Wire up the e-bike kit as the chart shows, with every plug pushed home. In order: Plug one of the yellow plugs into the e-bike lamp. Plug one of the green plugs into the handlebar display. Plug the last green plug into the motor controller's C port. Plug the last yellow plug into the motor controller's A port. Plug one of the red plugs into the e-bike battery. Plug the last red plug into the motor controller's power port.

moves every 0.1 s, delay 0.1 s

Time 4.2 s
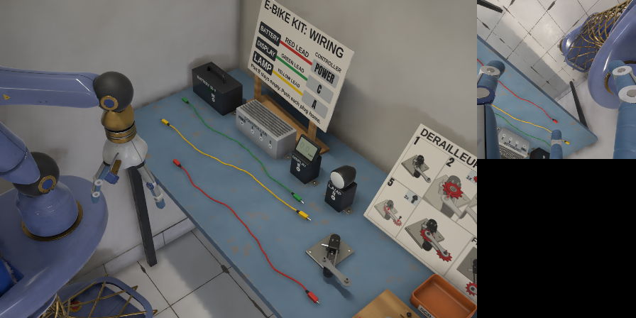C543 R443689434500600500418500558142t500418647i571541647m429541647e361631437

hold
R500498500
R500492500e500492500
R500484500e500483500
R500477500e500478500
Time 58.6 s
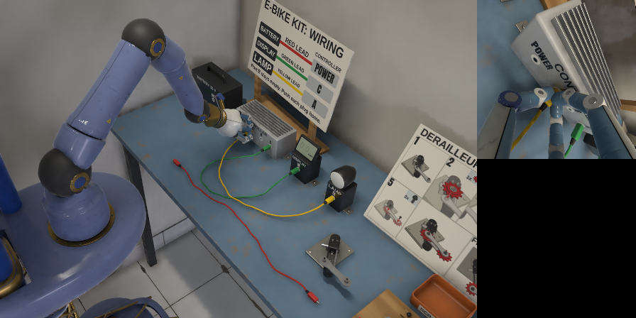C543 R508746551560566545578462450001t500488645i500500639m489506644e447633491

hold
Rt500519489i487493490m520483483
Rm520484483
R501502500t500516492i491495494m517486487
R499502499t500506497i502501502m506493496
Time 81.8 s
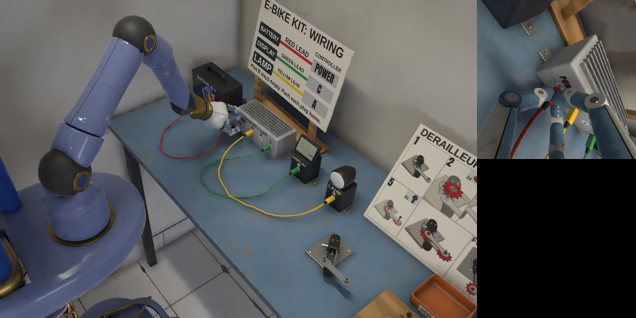C543 R498746560561565545577462449002t500488645i502501639m489507645e441634497

R506501504
R507501505
R508501505
R508501505
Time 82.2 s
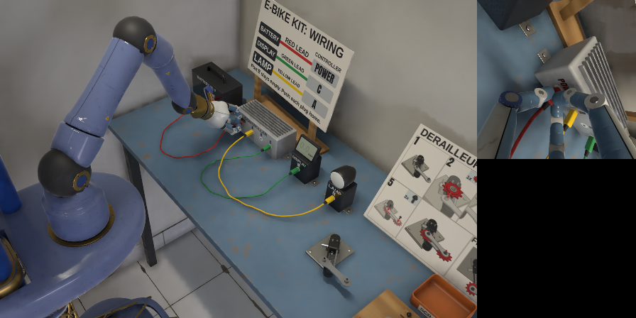C543 R499746561561565545577462449002t500488645i501501639m489507645e441634497

R508501505
R509501506i490494493
R501501501500500500500t500520488i489494492m526485481
hold
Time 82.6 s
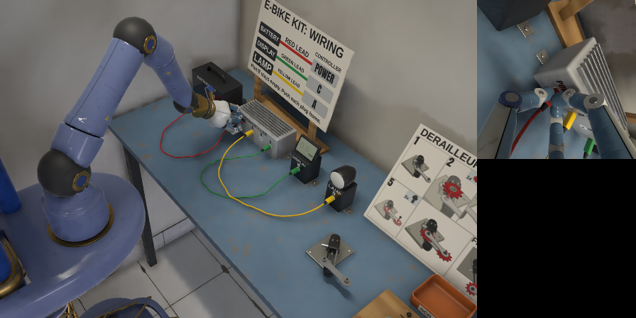C543 R499746562561565545578462450001t500488645i500500637m489506645e441635498

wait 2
Rt500519489i489493491m525484481
hold
Rt500516491i490494493m521486485
R501501500t500507496i496497497m510493494
R499500499t500499500i501500500m500500501
R497496497t500499500i501501500m499500500
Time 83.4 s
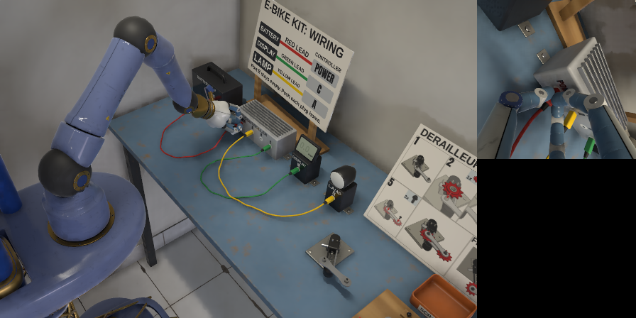C543 R499746562561565545578462450001t500488645i500501638m489508645e441635497

R495490495t500501500i500501500m500499500
R492480493t500501499i501501500m500499499
R489471492t500499500i503502502m499500500
R486462490t500491501i513507505m493504500
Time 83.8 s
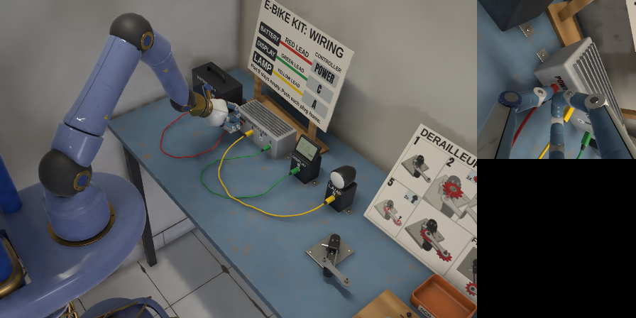C543 R497742560561565545578462450003t500487645i501501638m488508646e439630495

R484455488t500489502i517509507m491505501
R483451487i516508506
R483451487t500495501i511506504m495502501
R485458489t500498500
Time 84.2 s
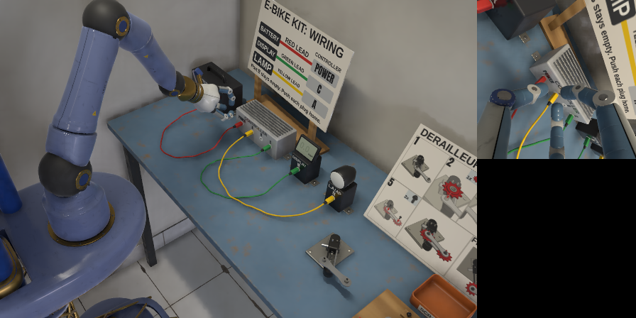C543 R492726556561565545578462450022t500478646i513508643m482511646e428617485

R488467491i503502501m498500500
R493480495i502501501
R497492498
hold
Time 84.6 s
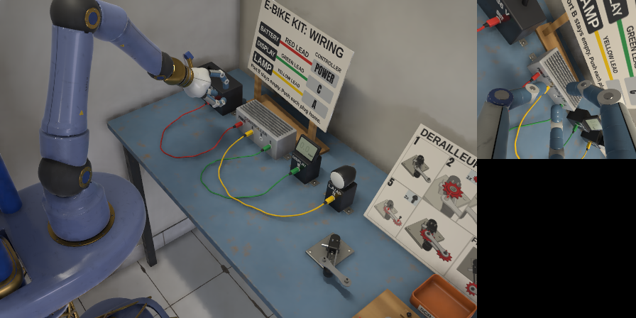C543 R486710551561565545578462450032t500476647i520512646m479512647e418609475

hold
hold
hold
hold
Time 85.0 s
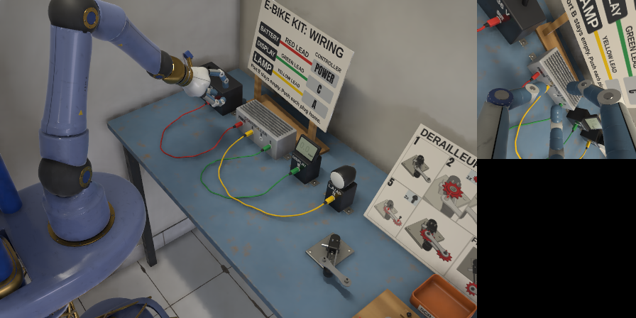C543 R485709551561565545578462450034t500476646i521512647m478512647e418609475

hold
hold
hold
hold
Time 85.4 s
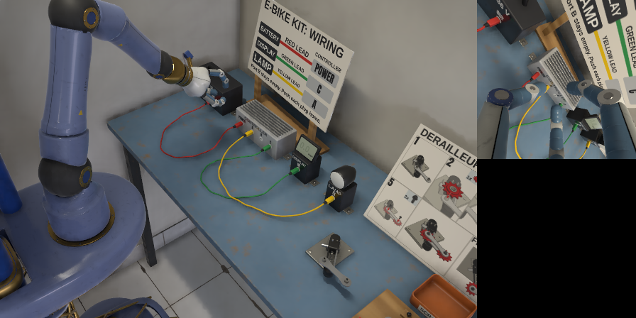C543 R485709551561565545578462450034t500476646i521512647m478512647e418609475

hold
hold
hold
hold
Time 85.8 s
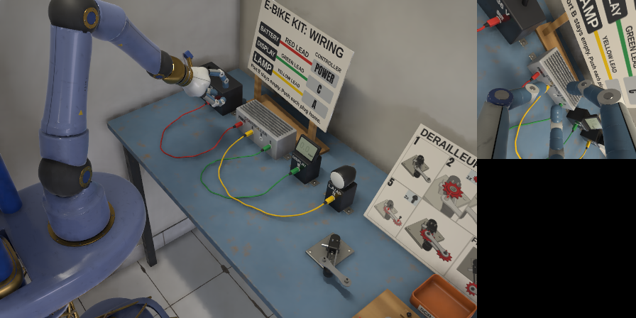C543 R485709551561565545578462450034t500476646i521512647m478512647e418609475

done
